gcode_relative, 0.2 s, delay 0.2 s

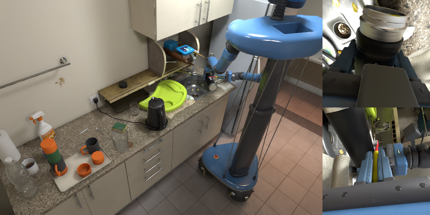R 511 66 952, 29 95 -11, 3 10 99, 11. L 590 131 894, 0 0 -100, -11 -99 0, 74. Base. Camera -1227 977 2167, 75 -15 -65, -20 -98 0

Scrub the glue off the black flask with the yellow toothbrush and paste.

T1 G91 G1 X24.5 Y-2.9 Z0.3 A0.0 B0.0 C0.0 S0.9
T2 G91 G1 X0.0 Y0.0 Z0.0 A0.0 B0.0 C0.0 S63.8
M100 (base) -0.4 0.0 0.0
